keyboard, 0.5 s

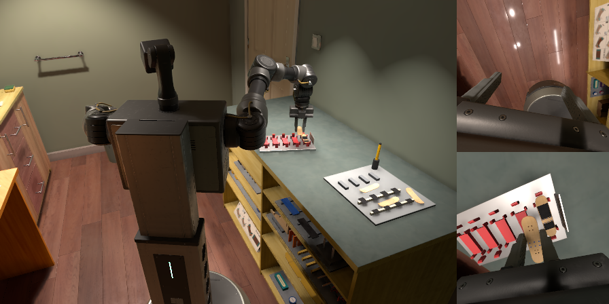R 332 710 1410, 0 100 0, 99 0 -12, 25. L -461 916 1473, 0 100 0, 99 0 -11, 110. Camera 1650, -2 51 86, 100 4 0

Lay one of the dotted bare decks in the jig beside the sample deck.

R> a11 f25 w14 q6 x2
